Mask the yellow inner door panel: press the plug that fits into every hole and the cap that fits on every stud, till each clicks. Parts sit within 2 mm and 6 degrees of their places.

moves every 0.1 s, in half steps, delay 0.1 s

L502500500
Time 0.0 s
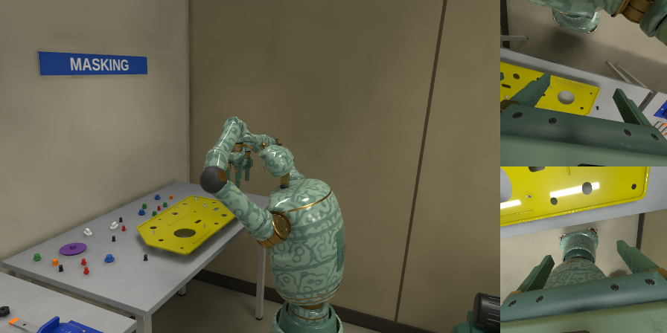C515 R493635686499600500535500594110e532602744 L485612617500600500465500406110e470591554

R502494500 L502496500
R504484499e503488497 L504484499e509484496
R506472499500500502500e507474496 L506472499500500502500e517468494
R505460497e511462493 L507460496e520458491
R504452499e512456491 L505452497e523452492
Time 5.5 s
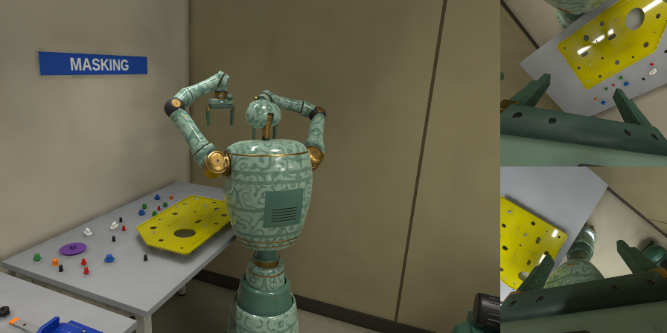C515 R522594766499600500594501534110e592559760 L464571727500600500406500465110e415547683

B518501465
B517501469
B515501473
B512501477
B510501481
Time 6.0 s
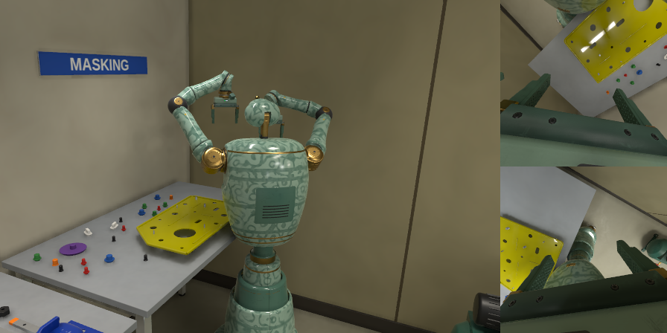C515 R531594773499600500597501523110e600559760 L468571742500600500403500476110e414547703

B508500485
B506500489
B503500494
hold
hold
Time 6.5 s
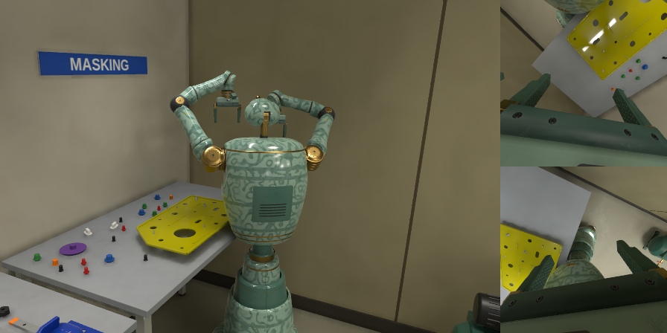C515 R534594775499600500598501520110e602559759 L470571746500600500402500480110e415547710

hold
hold
hold
E514507
E541521
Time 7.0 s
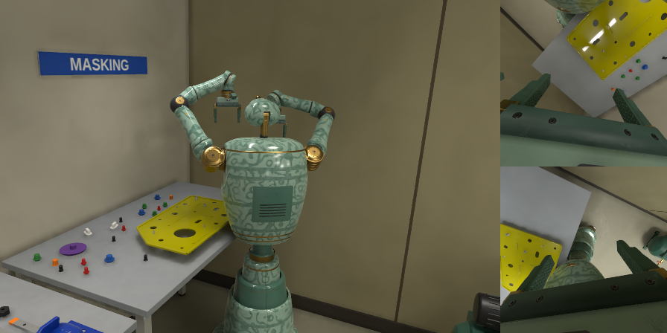C515 R534594775499600501598501520110e602559759 L470571746500600500402500480110e415547710

E575539
E602554
E616561
E612559
E590547
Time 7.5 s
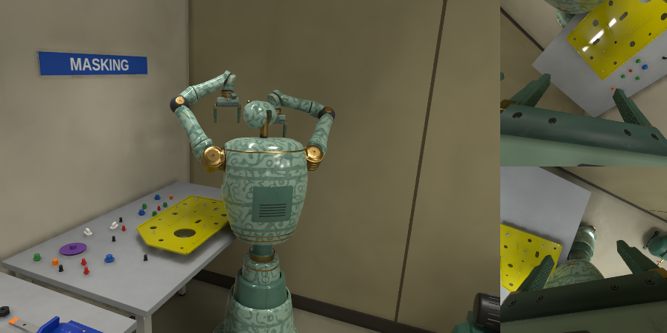C515 R534594775499600501598501520110e602559759 L470571746500600500402500480110e415547710

E555529
hold
hold
hold
hold
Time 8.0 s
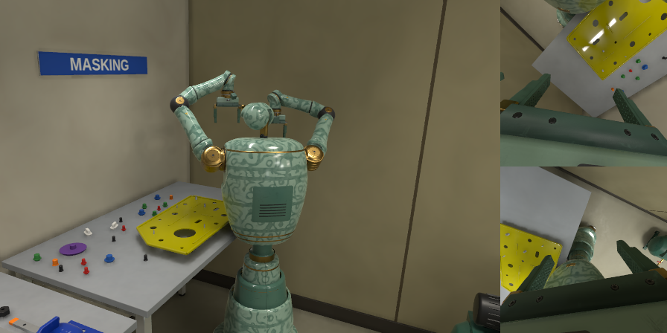C515 R534594775499600501598501520110e602559759 L470571746500600500402500480110e415547710

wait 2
R514508496500516500500 L486516499500490500460
R534518494500530500500 L469538500500480500460
R553528491500536500500 L453558500500476500460
R568536489500536500500 L440572501500476500470
R576540487500536500500 L434578500500476500500
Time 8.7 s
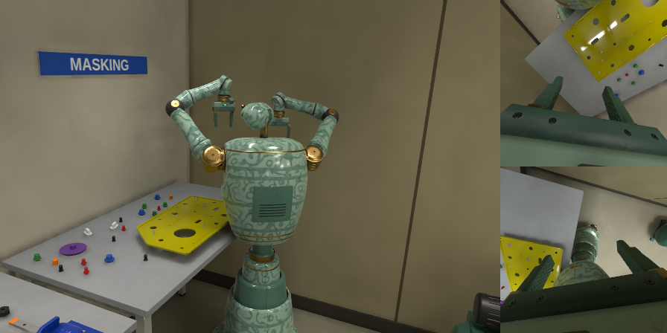C515 R542599774499600501600501498110e613565757 L462581746500600500406500466044e404556708

R578542486499536498500 L436578499500476500500
R579542488499536498500 L436578499500476500500
R579542488499536498500 L434578500498476501500
R579544488499536498500 L436578501499476503500
R579542488499536498500 L437578500501476502500
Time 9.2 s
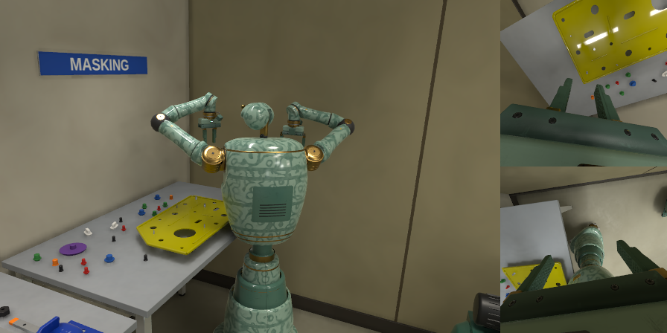C515 R564612771499600501593501463110e633577747 L444603746500600500416500445040e389573701

R579542488499536498500 L436578499500476500500
R578542486499536498500 L434578500500476500500
R578542486499536498500 L436578501501476502500
R579542488499536498500 L436576501501476502500
R580542489501536497500 L436576501500476500500
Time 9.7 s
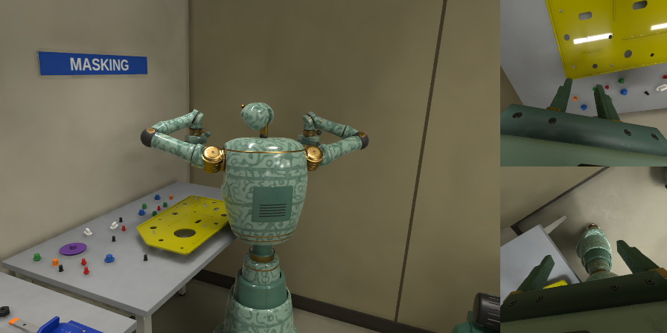C515 R586624768499600500575501434110e647593731 L425626747500600500431500427040e381589689

R579542488501534497500 L436578501500476500500
R577542489499534498500 L436578501501476502500
R573540489499536498500 L434578502501476502500
R559532490501536497500 L434578502501476502500
R541520494501534497500 L434578502501476502500
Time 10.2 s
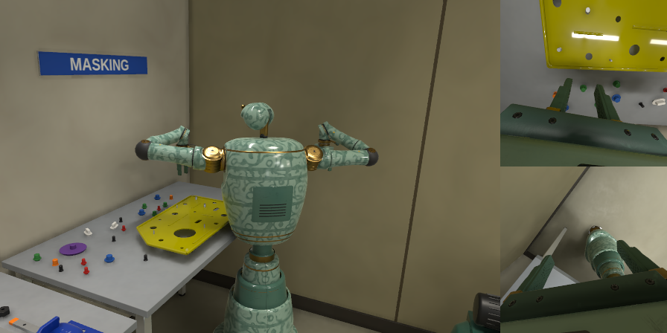C515 R607636765499600500548500412110e653609714 L407648747500600500450500413040e379600679

R522508498499520498500 L434578502500476500500
R507502500499506498500 L433576505500476500500
L430568504501476502500
L423558504501476502500
L412538504501476502500
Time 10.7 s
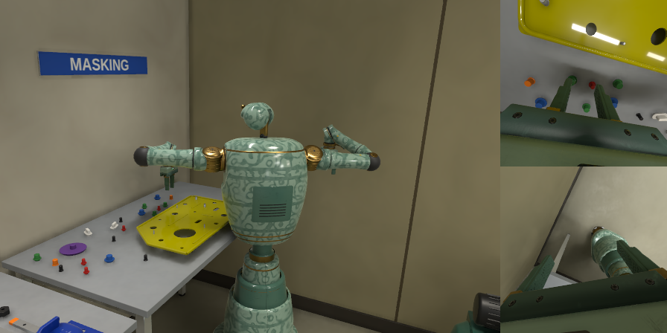C515 R611638765500600500536500407110e653610713 L388669748500600500471500404040e379604676

L401520506501476502500
L399518507501476502500
L405526505501476502500
L426530505501476502500e499498526
L449528505501478502500e501498525
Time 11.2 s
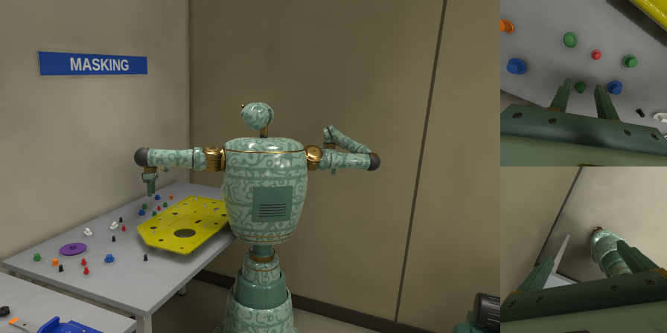C515 R611638765500600500537500407110e653610713 L362677748500600499494499400040e379605680

L474514504503486501500e499498514
hold
hold
L500498500
hold
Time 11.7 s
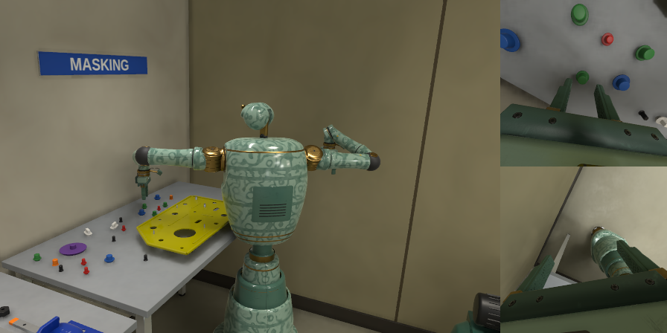C515 R611638765500600500537500407110e653610713 L358680749500600500503500400040e379604682

hold
L497514502
L494530501
L494536501
L496534500500500500500
L497530499
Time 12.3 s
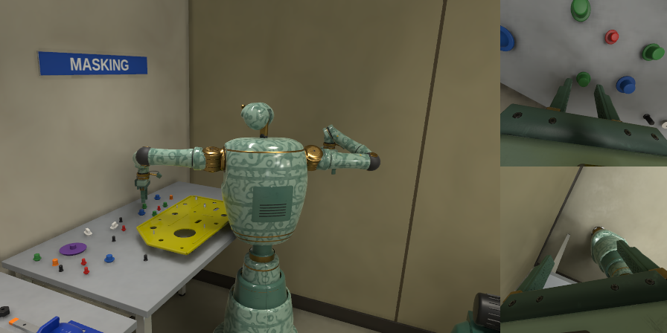C515 R611638765500600500537500407110e653610713 L356686749500600500503500400040e379606685

L502524499
L502516499
L500510500
hold
hold
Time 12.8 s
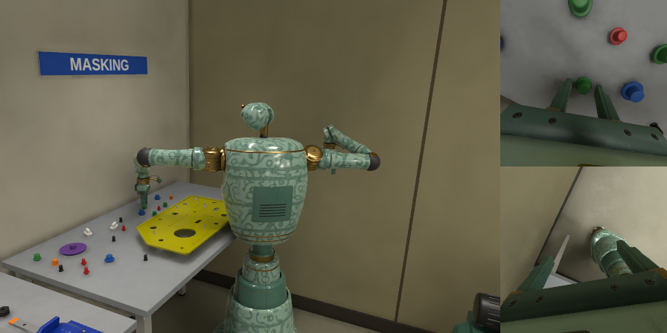C515 R611638765500600500537500407110e653610713 L356692749500600500503500400040e379607687

L499498498500500500460
hold
L502500499
hold
L500496500
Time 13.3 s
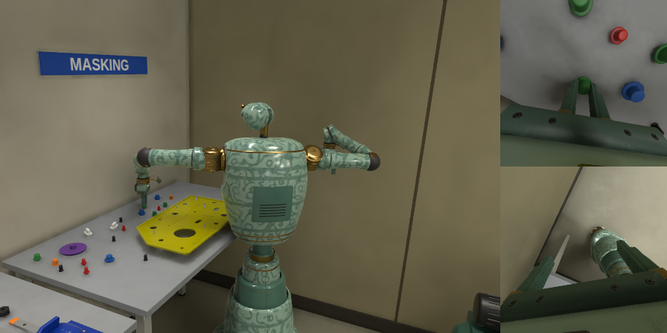C515 R611638765500600500537500407110e653610713 L356692749500600500503500400019e379607686

L500476500
L504454500
L526436496
L550430493
L575446490
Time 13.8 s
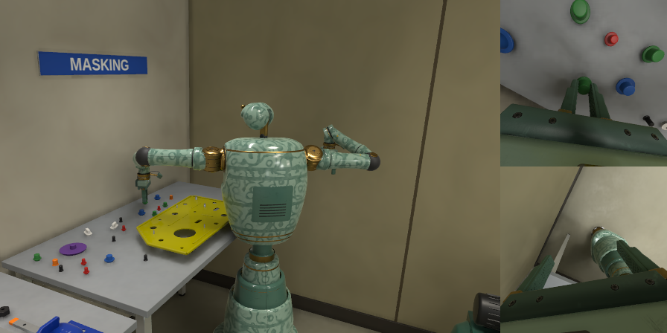C515 R610638765500600500537500407110e653610713 L360681749500600501503501400019e379605680

L597468486
L606482486
L606490486
L606494486
L608492486
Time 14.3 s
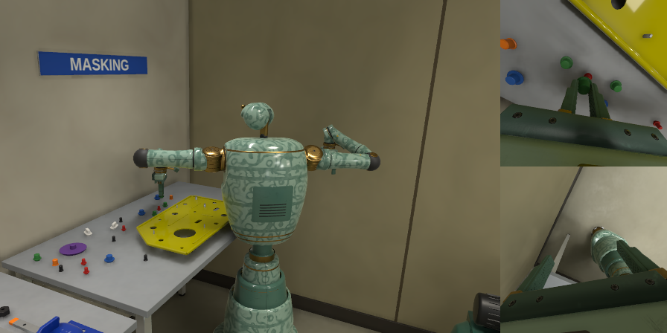C515 R611638765500600500537500407110e653610713 L387674745499600500503500400019e379605674

L608490486
L603492485
L585494486
L560494492e498490524
L532498495
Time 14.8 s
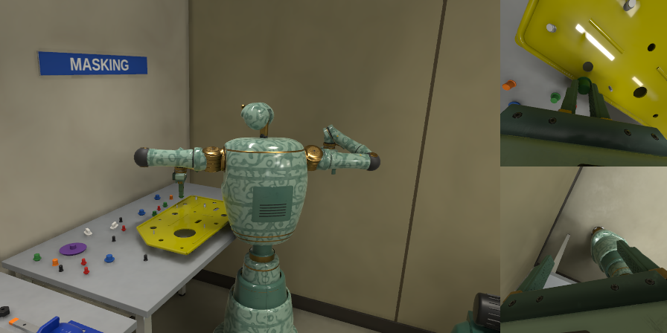C515 R611638765500600500537500407110e653610713 L413672742499600500503500400019e379604679

hold
hold
hold
L497526499
L497550499
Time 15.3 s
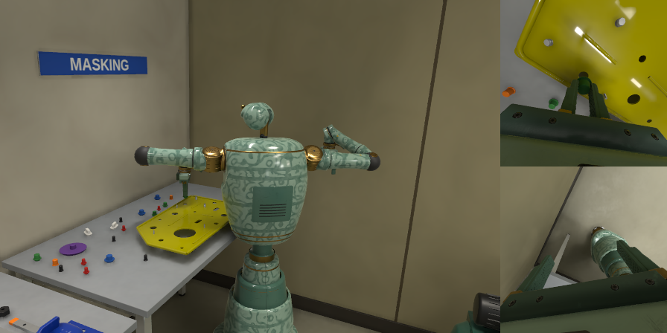C515 R611638765500600500537500407110e653610713 L415674742500600500503500400019e379604680

L497544499
L499526498
L500516500
L500512500
L500510500
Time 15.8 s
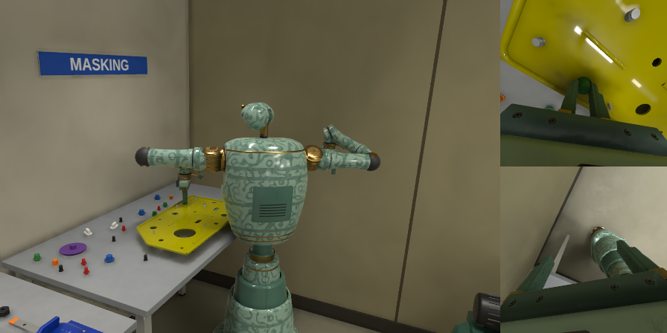C515 R611637765500600500537500407110e653610713 L414682742500600500503500400019e379605682

L500508500
L500506500
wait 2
L500508500
L500510500
L500512500
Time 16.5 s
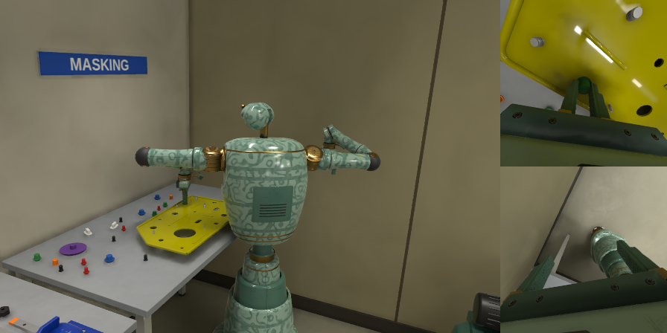C515 R611638765500600500537500407110e653610713 L414683742500600500503500400019e379605682

L502514499
L502516499
L498500501
L501500502
L501500502
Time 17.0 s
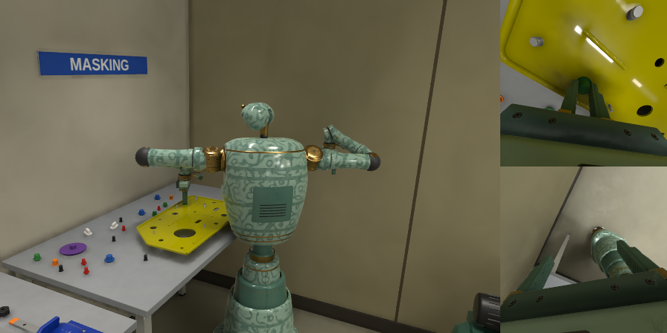C515 R611638765500600500537500407110e653610713 L414683742500600500503500400019e379606682

hold
hold
hold
L500500500
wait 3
L500500500500500500520
hold
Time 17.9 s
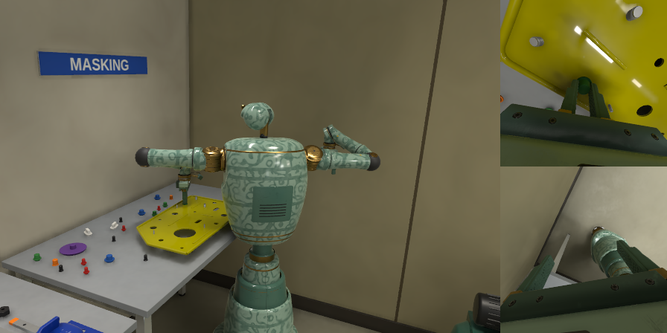C515 R611637765500600500537500407110e653610713 L414683742500600500503500400021e379606682

L501500502
hold
hold
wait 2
L500488500
L500472500
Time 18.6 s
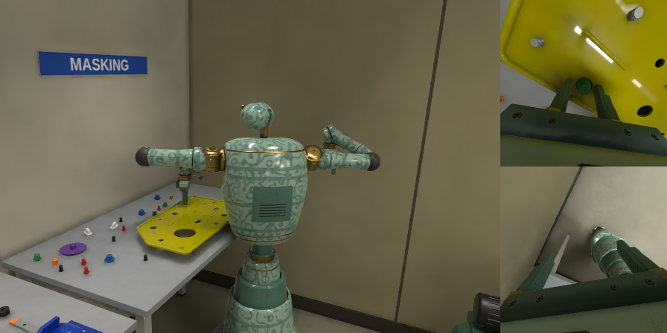C515 R611638765500600500537500407110e653610713 L414683742500600500503500400039e379605682

L480466510
L450468525
L427480537
L418492542
L419504544
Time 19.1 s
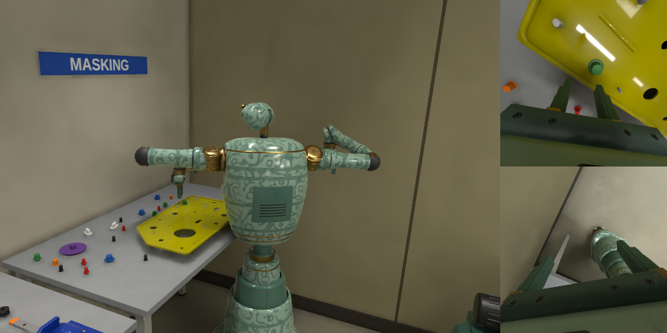C515 R611638765500600500537500407110e653610713 L402675748500600500503500400039e379604681

L421514543
L434520535
L454524525
L475518513
L492508502
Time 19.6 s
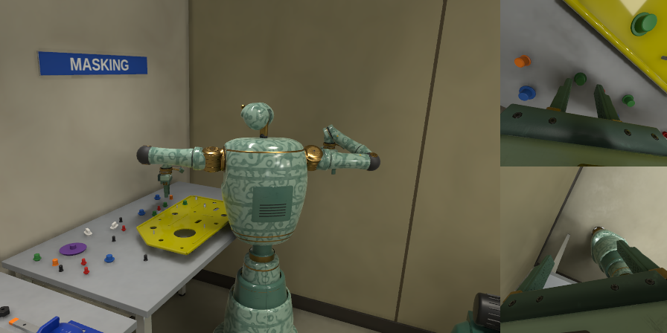C515 R610638765500600500537500407110e653610713 L385680757501600500503500400039e379604687

hold
hold
L500502500
L496516500
L493530500
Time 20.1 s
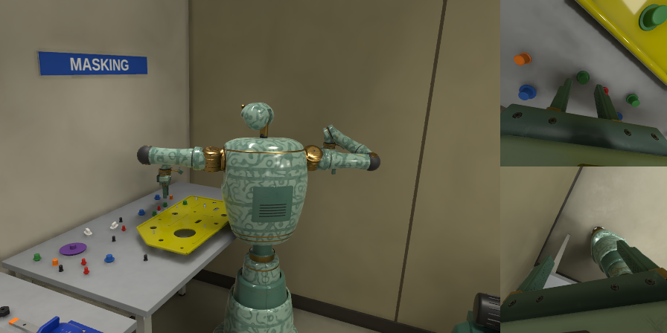C515 R611638765500600500537500407110e653610713 L385681757500600500503500400039e380605688

L496536500
L500534500
L499528498
L499522498
L500516500
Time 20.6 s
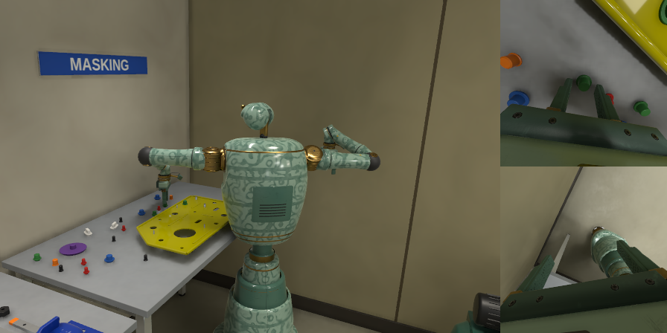C515 R611638765500600500537500407110e653610713 L383690757500600500503500400039e380607690

L500510500
L502506499
hold
L500498500
L500498500500500500461
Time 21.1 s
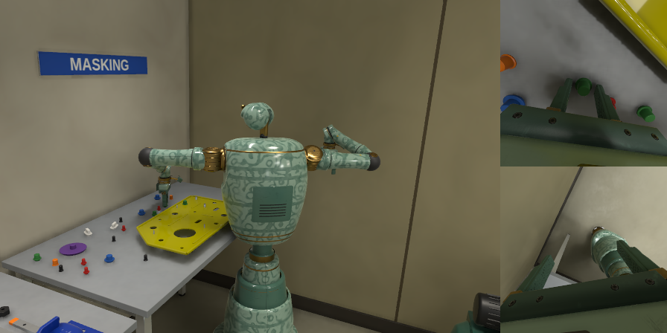C515 R611638765500600500537500407110e653610713 L384692757500600500503500400039e380608691

hold
hold
hold
L500496500
L500474500
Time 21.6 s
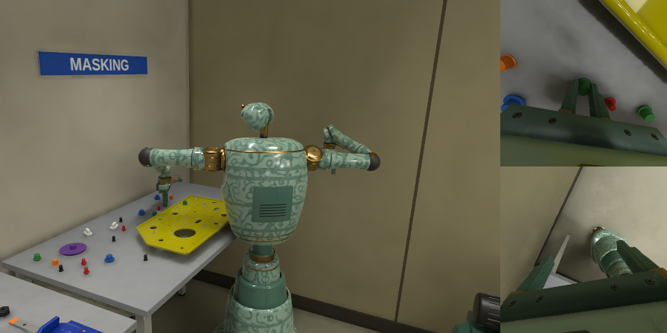C515 R611638765500600500537500407110e653610713 L384692757500600500503500400019e380608691

L502450499
L519428496e497476483
L541416494
L569428494
L592452489
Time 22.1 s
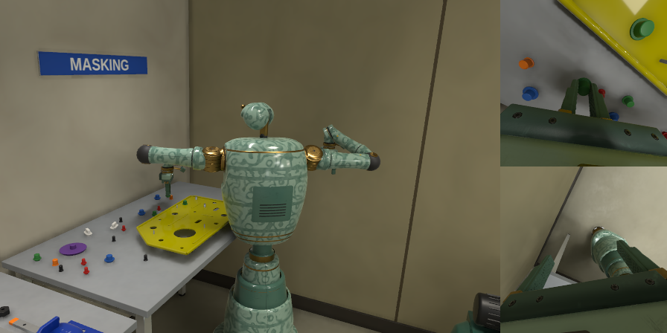C515 R611637765500600500537500407110e653610713 L392674757500600501503501400019e379603686

L605472488
L609486488
L611494487
L611498487e511492549
L611500487e515490561
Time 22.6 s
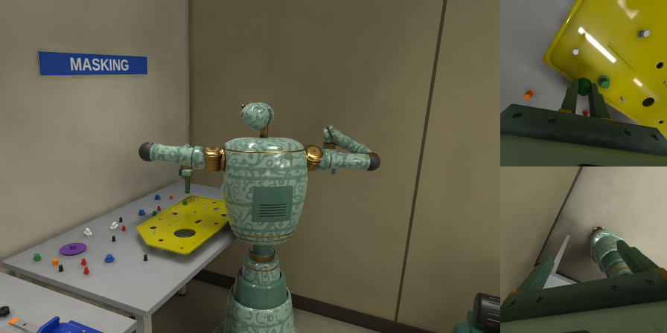C515 R611637765500600500537500407110e653609712 L422670754499600500503500400019e381601695

L611502487e521494569
L611506487e528500579
L609508488
L589512489
L564512490
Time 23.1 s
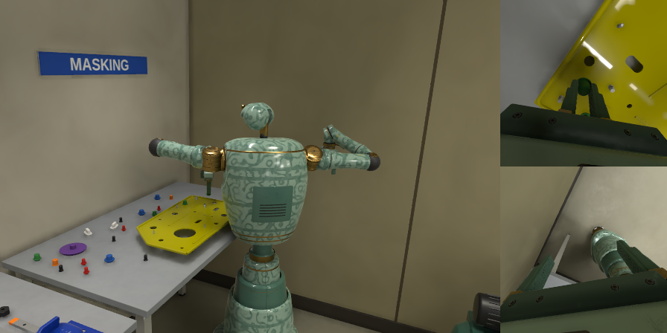C515 R611638765500600500537500407110e653610713 L450672751499600500503500400019e389601716

L534508494
L511502498
L502500499
hold
L500504500
L498528501
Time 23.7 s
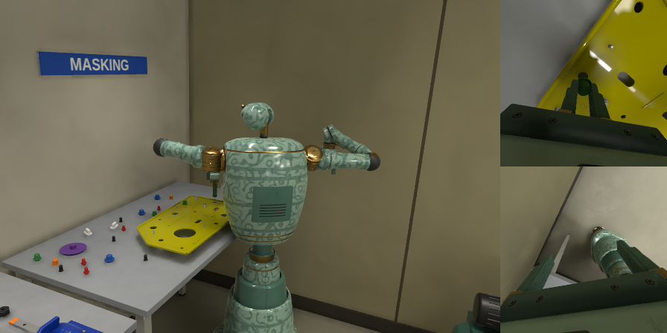C515 R611638765500600500537500407110e653610713 L454673750500600500503500400019e391602719

L496550500
L497544499
L500528500
L500516500
L500512500
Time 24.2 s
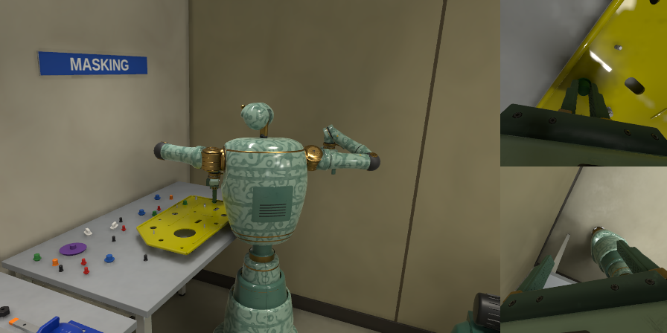C515 R611638765500600500537500407110e653610713 L454683751500600500503500400019e391607720

L500510500
L500512500
L500512500499500498500
hold
hold
